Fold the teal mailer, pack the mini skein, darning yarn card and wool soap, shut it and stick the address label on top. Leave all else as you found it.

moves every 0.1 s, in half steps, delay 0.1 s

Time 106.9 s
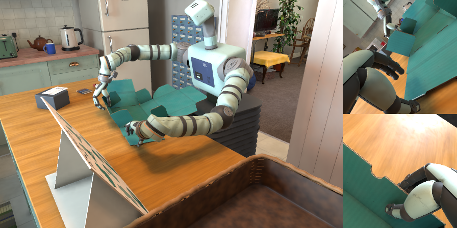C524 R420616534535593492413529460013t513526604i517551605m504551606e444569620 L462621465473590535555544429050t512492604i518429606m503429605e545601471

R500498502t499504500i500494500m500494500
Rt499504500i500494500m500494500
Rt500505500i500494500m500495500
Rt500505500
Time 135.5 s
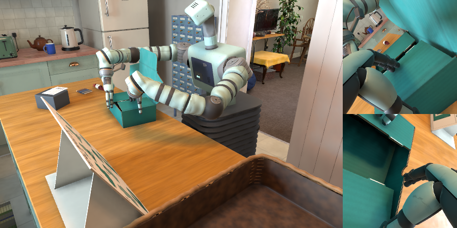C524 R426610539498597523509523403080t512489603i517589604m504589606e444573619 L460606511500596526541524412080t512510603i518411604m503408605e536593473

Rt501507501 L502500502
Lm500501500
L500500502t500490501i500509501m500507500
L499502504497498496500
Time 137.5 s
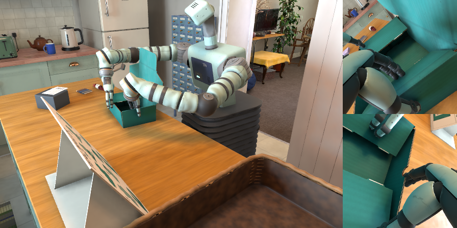C524 R426610539498597523509524403080t513491603i518589604m504589606e444573619 L459615514514598515545507411046t513491604i518436605m503429605e530591476

L505516495499500496500i500505500m500502500
L505516493504500497500t500494500i500506500m500503500
L505514493506500499500t500495499i500506499m500503500
Rt502503500 L505514493506498499500t500495499i500505499m500504500
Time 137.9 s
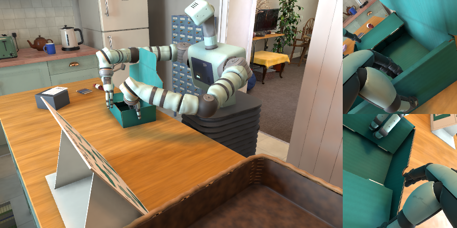C524 R426610539498597523509523403080t513491603i518589604m504589606e444573619 L459618512517597516545507411037t513485604i518439605m503431605e531592476

L505512493504498499500t500495499i500505499m500504500
L503508495504500499500t500495499i500505499
Rt502503501i500499500 L504506497t500494499m500503499
Lt500493499i500506499m500503499
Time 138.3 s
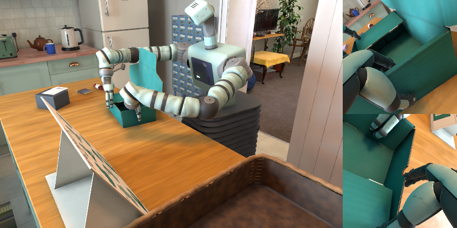C524 R426610539498597523509524403080t513492602i518590604m504589606e444573620 L460620511517597520546510412028t513480603i518443604m503435605e532594476

Lt500493499i500506499m500504499
Rt501504501 Lt500493499i499506499
Ri500499500 Lt500492499i499508499m500503500
Ri500498500 Lt501490498i499509498m500503500
Ri500497501 Lt501489498i500511498m500503500
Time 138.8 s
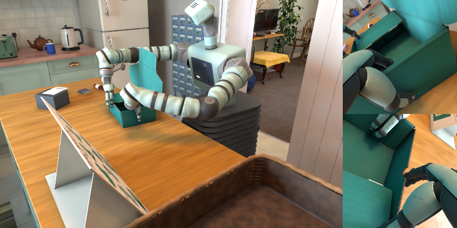C524 R426610539498597523509523403080t513491603i518588604m504589606e444573619 L460621511517597520546510412023t513477603i518444605m503439604e532594476

Ri500496501 L502502500502500502500t501487497i500512497m500504500
Ri500495502 L504502497t501486496i500513496
Ri501495502 L505504495502498502500t501484495i499515495m500504499
Ri501494502 L505506493504498501500t501484495i499516495
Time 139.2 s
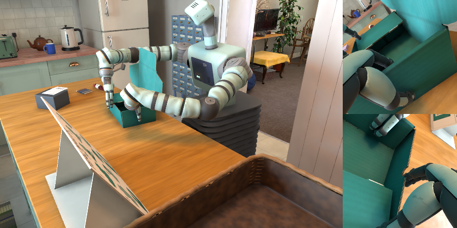C524 R426610539498597523509523403080t513491603i517586605m504589606e444573619 L460620511517596521546511412021t513476604i518444605m503442605e532595476

Ri501494501 L507506493504500501500t501484495i499518495m500505499
L505506493502500502500t501483495i499519494m500506498
L505506493
L507508493500498502500t501483494i498522492m500508497
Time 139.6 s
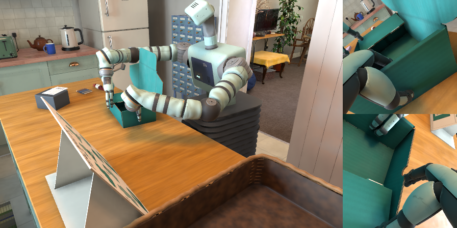C524 R426610539498597523509523403080t514492603i517582606m504589606e444573619 L460621510515596524546515413020t513474603i519442606m503441605e534596476

Ri500497501 L506508491502498502500
Ri500496501 L506508491t502482493i499523491
Rt499502500 L504508491500500500500t502481493i500524491m501509497
L504508491t503480493i499525491
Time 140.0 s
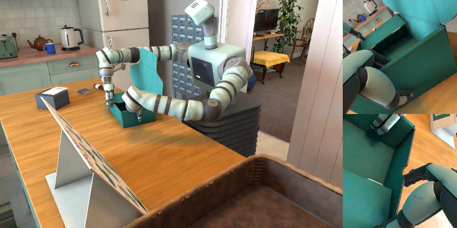C524 R426610539498597523508523403080t515493603i517581606m504589606e444573619 L461621510514596526547517413019t513473603i517442606m503440605e535597475

Rt498502500
Ri501497501 L506508491t502479491i498526489m500510496
hold
Rt497502501 L504508491t504478490i502528488m500511496
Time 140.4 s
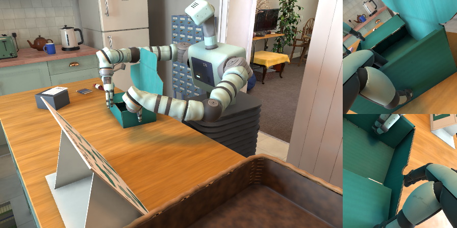C524 R426610539498597523508523403079t515493603i517580606m504589606e444573619 L461621509514595526546517413018t512472603i514442606m504441605e535597475

Rt496502500i501498500 L507506493
L509504494
Rt495503500i501501500 L507502495t501480491i496522490m500506499
Ri501502500 Lt501480490i496523489
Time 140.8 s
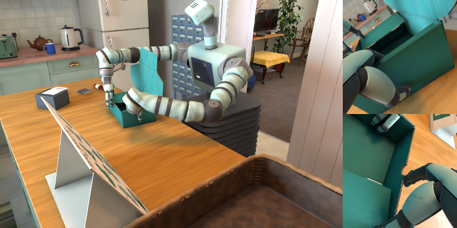C524 R426610538498597523508524403078t515492603i518578607m504589606e444573619 L462622508514596526547517413004t515466601i520450604m504448602e536597475

L503500495t501479490i496525488m500506498
Rt495502500 Lt501479489i497526487m500507497
Ri500500499 L505502493t502478488i497527486m500508497
Ri500501499
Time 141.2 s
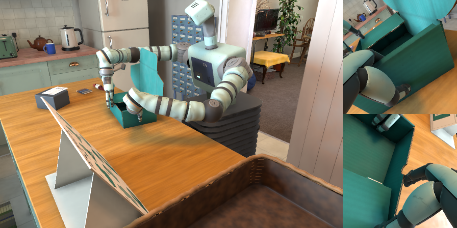C524 R426610539498597523508524403079t514493603i518580606m504589606e444572619 L462622507514596526547517413003t514465601i519450605m503448603e536597475

Lt502478487i498528484m501508496
Ri500501500 L503504495
L503504495496502499500
Ri500499501 L503506495489502496500
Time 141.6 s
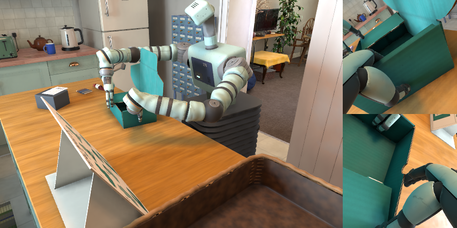C524 R426609539498597524508524403079t513494603i518581606m504589606e444572619 L462622507514596526547517413003t514464601i518450605m504448603e536597475

L503508495487502494500
Ri500498501 L503508495486504492500
L503512495484504493500t502479488m500509496
Ri500498500 L503516493482504493500
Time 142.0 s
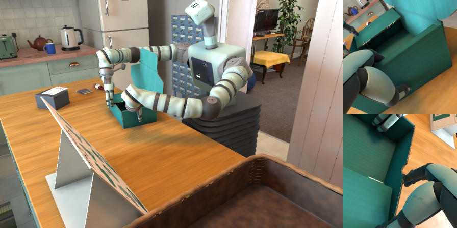C524 R426609539498597523508523403079t513494603i517582606m504589606e444572619 L462622507519597517545507411003t514465601i518450605m504448602e534594475

L505520493484504493500t504475485i499525488m500507498
Rt498501500i501500500 L505522493486504492500
Ri501500500 L504522491491504494500
L504522491493502497500
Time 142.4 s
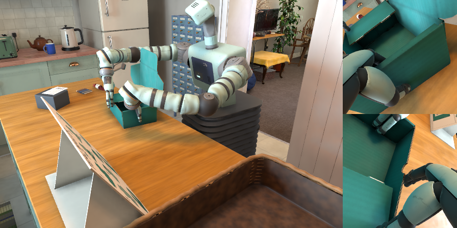C524 R426609539498597523508523403079t512494603i517581606m504589606e444572619 L462622507523597508543497410003t514464601i517449605m504448602e531592476

L504520491496500499500
Rt499502500i501500500
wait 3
Rt500501501
hold
Ri499500500
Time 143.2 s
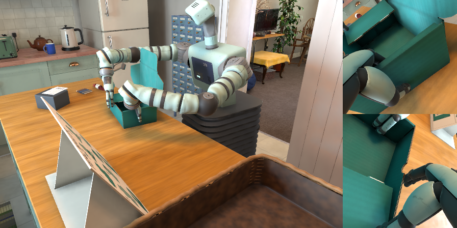C524 R426609539498597523509523403079t512493603i518581606m504589606e444573619 L462622507523597507542496410003t515464601i517449605m504448603e530591476

Rt500502500
Rt500501500
Ri500503500
Rt501501500i501506499
Ri501507499
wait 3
Rt501501500
hold
Rt502501500
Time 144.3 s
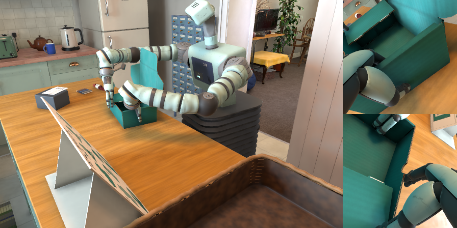C524 R426609539498597523509523403080t513493603i518587605m504589606e444573619 L462622507523597507542496410003t515464601i517449605m504448603e530591476

hold
hold
hold
hold
Rt502500500
hold
hold
hold
hold
hold
Rt503501500
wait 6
R499488504494502499500
R496470511489502498500
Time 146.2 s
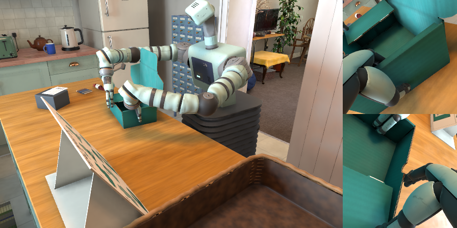C524 R426609539498597523509523403080t513493602i518587605m504589606e444573619 L462622507523597507542496410003t515464601i517449605m504448603e531591476

R495460515487500498500
R492456522485498499500
R486444535477494496500
R481434550471488495500t498498501
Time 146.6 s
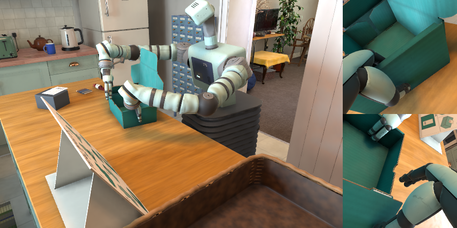C524 R424600544499599512510512401080t515494603i518587605m504589606e443571626 L462622507523597507542496410003t515464601i517449605m504448603e531591476

R476434566473482495500t498496501 L505520493
R478442577477476494500
R490460585480474490500t499498500
R503478593481476485500
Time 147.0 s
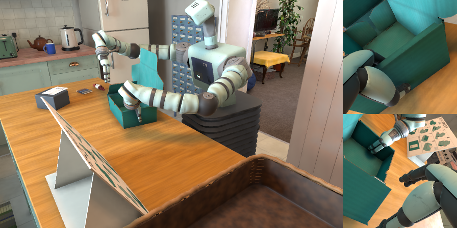C524 R420587559503600491524491403080t514490603i518587605m504589606e442571642 L462622507523597507542496410003t515464601i517449605m504448603e531591476

R516496595480480481500t499500500
R523508591482482481500
R522510573486484482500
R518508552491488485500
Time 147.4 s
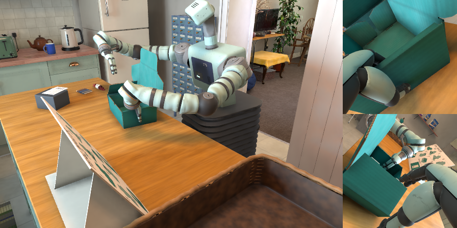C524 R424586579516596478535474410080t513490603i518587605m504589606e445577660 L462622507523597507542496410003t515464601i517449605m504448603e531591476

R511504524
R505502505
hold
hold
hold
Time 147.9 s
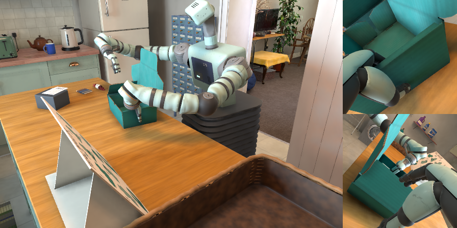C524 R426587585522595476537469413080t513490603i518587605m504589606e447579667 L462622507523597507542496410003t515464601i517449605m504448603e531591476

hold
R501500494
R500500492
hold
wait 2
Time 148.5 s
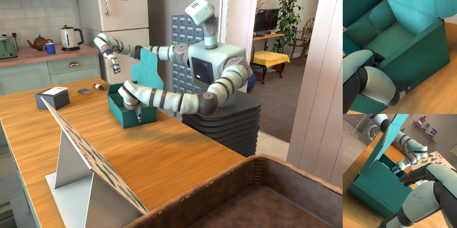C524 R426587584522595476537469413080t513490603i518587605m504589606e447579666 L462622507523597507542496410003t515464601i517449605m504448603e531591476

R507514482498498498500
R514530465498496498500
R519544452498494498500
R524550443495494497500
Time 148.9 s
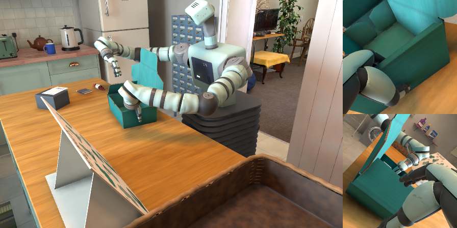C524 R428592580523594475539468414080t513490603i518587605m504589606e446581664 L462622507523597507542496410003t515464601i517449605m504448603e531591476

R529540438493496497500
R531528437493500497500
R526520446
R520516455e496510476
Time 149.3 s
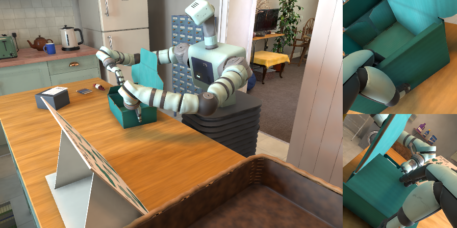C524 R434600567526592472540463416080t513490603i518587605m504589606e445589657 L462622507523597507542496410003t515464601i517449605m504448603e531591476

R519514460m499501500
R517514462505500503500
R512518469514498508500
R508518478521498512500
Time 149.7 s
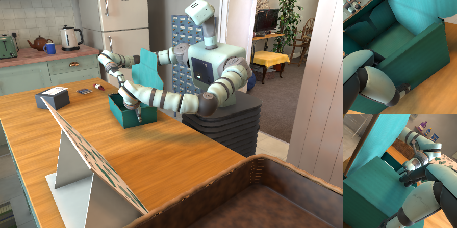C524 R437604559525594475541466415080t513490603i518587605m503590606e444591652 L462622507523597507542496410003t515464601i517449605m504448603e531591476

R504512489516498509500m500500499
hold
hold
R501504496504502499500t500502501i500497501m501497501
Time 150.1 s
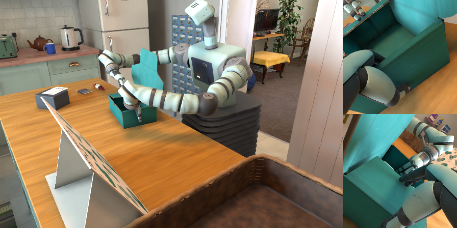C524 R438606558520596483543476413080t513490603i518587605m503590605e443589648 L462622507523597507542496410003t515464601i517449605m504448603e531591476

R502506491506502501500t500504501i500495500m501493500
R504508489508502500500t500505501i500496500
R504508491508502499500t500505501i500498500m500494500
R504508491506502501500i500501499m500494501
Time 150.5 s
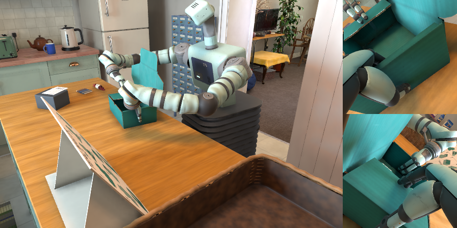C524 R438608557520597487542479412077t513493604i518581607m504585604e443588647 L462622507523597507542496410003t515464601i517449605m504448603e531591476

R504508491508502500500t500503500m500494500
R502508491508500500500t500503500i500507498m500494500
R502510491508500500500i500508498m500495500
R502510491508500500500t500502499m500494501
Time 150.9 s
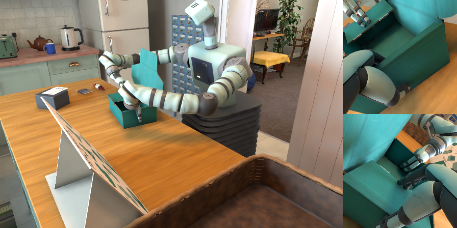C524 R439610556520598492541484410070t513498605i518581607m504581604e443587645 L462622507523597507542496410003t515464601i517449605m504448603e531591476

R502510491510498500500t500503500m500494501
R504510491510498500500t500504500m500494501
R504510491508500500500t499505500m500495500
R501510496506500501500m500495500
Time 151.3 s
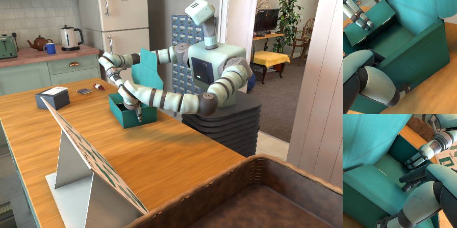C524 R440612555520598498542489410068t513501605i518587605m504575605e442586642 L462622507523597507542496410003t515464601i517449605m504448603e530591476

R500512498506498501500t500499500m500495500
R498516500506498499500t500501500m500499500
R498516500506500499500t500507500i500495501m500498500
R498518502506500499500
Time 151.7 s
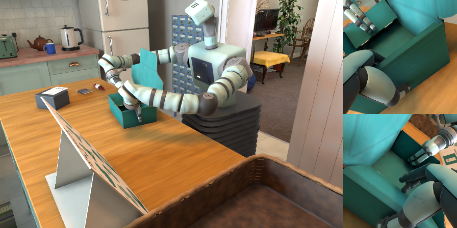C524 R439614555520598502543493410066t513502605i518587605m504573605e442586641 L462622507523597507542496410003t515464601i517449605m504448603e530591476

R498516502504500497500
R496516503501500496500
R497514505499500496500
R497514505499500496500t500505500i500496500m500495500
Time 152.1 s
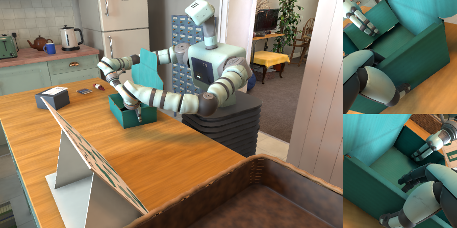C524 R439618557523597503542493410056t513509605i518582606m504573605e443588641 L462622507523597507542496410003t515464601i517449605m504448603e531591476

R497512505499502494500
R498510502m500495500
R498508502497500496500t500504500i500497500m500495500
Rt500504500i500497500m500495500
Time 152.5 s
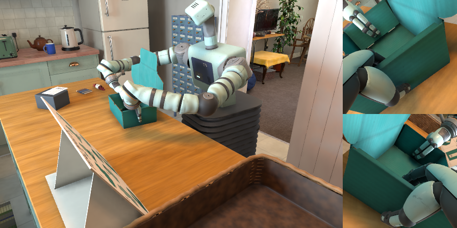C524 R438620558526597501541490409048t513513605i518578606m504569605e443590643 L462622507523597507542496410003t515464601i517449605m504448603e531591476

Ri500497500m500495500
Rt500504499i500497500m500494500
Rt500505499i500496500m500494500
Rt500506499i500495500m500493500
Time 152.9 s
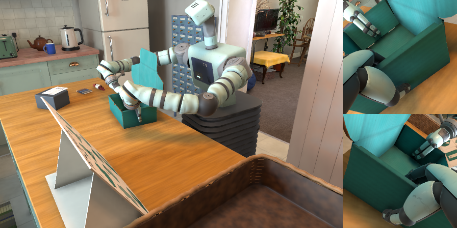C524 R438621558526596500541489410040t513517604i517574606m504566605e443591643 L462622507523597507542496410003t515464601i517449605m504448603e531591476

Rt500507499i500494500m500493499
R500500498t501507499i500494500m500492499
R498502500500502498500t501509498i500494499m500492498
R498502502498502498500t501510498i500494499m500491498
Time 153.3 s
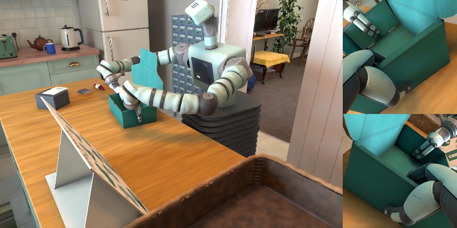C524 R438621558527596500541489410030t513522604i517568606m504562605e443591643 L462622507523597507542496410003t515464601i517449605m504448603e531591476

R499502504496502499500t500511497i500493499m500491498
R498502502t500511497i500493499m500490498
R498502502498500498500t500511497i500494499m500488497
R498504502498500498500t501512497i500494499m500486496
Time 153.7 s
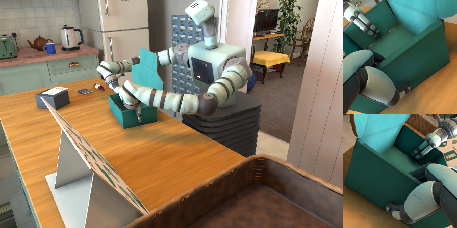C524 R437621559528596498540486410022t513527603i517561605m503561606e444592645 L462622507523597507542496410003t515464601i517449605m504448603e531591476

R498504502498502498500t501513497i500494499m501485496
R497504505t501513496i500493498m501484495
R497504505500500498500t501514495i500492498
R497506505i500490498m500482494
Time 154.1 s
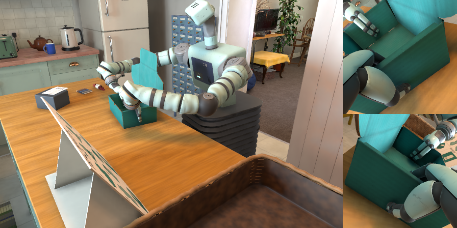C524 R437621560529596495540483410021t513529603i518562605m504562607e444593646 L462622507523597507543496410003t515464601i517449605m504448603e530591476

R497504505500502500500t501514495
R497504507t501514495i499489498m500481494
Rt501515494i499488497
R495504507t502516494i499487497m501480493
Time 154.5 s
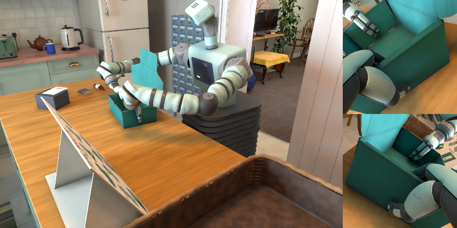C524 R437622560529595494539482410020t513530603i517562605m503563607e444594647 L462622507523597507543496410003t515464601i517448605m504448603e530591476

hold
R494504509t502517493i500485496m501478492
R494504509i500485496
R495504507t502516493i500485496m501479492
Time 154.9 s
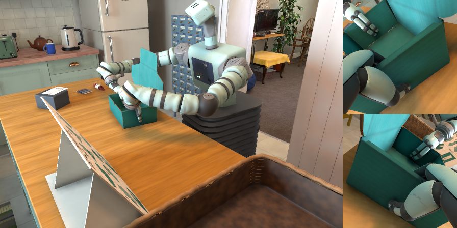C524 R437622561529595494539482410015t513533602i517561605m503561606e444594647 L462622507523597507542496410003t515464601i517448605m504448603e530591476

R495504507t502515493i500486496
R496502509t502515492i500487496
R496502509t502515492i499487496m501483493
R495502507t502517492i499485495m501480492
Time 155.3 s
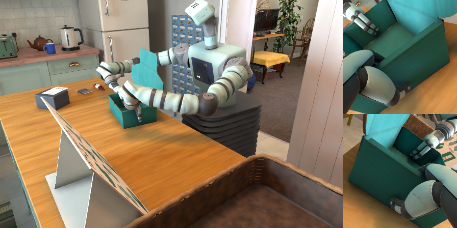C524 R436622562529595494539483410005t514537600i518555603m503555604e444594648 L462622507523597507542496410003t515464601i517448605m504448603e530591476

Ri499485495
R495502507t502517492i500485495
Rt502517491m498481492
R495504507504498501500t502518490i500484494m498481491
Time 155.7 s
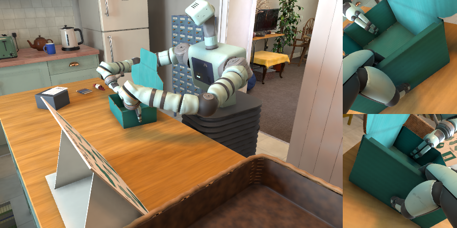C524 R436622562529596495539483410003t514538600i517554603m506554605e444594648 L462622507523597507542497410003t515464600i517448605m504448603e530591476

R495504507509498502500t502519489i499483493m499480490
R495506507511498504500
R495508507513498506500i500482493
R495512507516496507500
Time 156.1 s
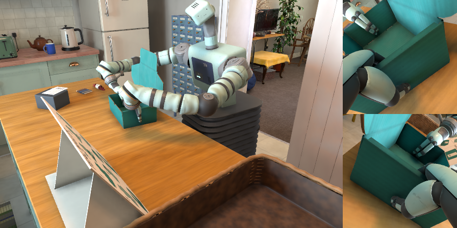C524 R436622562527596500541489410003t514539600i517555603m506554605e444592647 L462622507523597507542497410003t515464600i517448605m504448603e530591476

R495514507518496507500t504522486i500483494m498483493
R498518509518496507500t503522485
R498522509516496507500
R496524509513496506500
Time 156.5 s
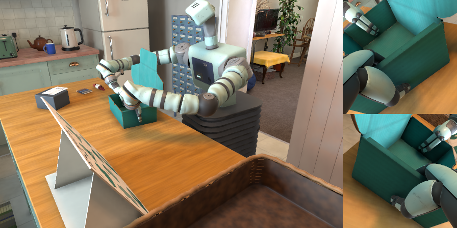C524 R436622562522597510544499410003t515540600i518555604m505555606e443589643 L462622507523597507543497410003t515464600i517448605m504448603e530591476

R496522509511498504500
hold
hold
R496520509504500501500t502516491i499488496m500487495 L505518495498500498500t502483491i500519492m500506498
R497518507504500499500t500505498i500496499m500496499 L505514495t500495498i500506499m500502500
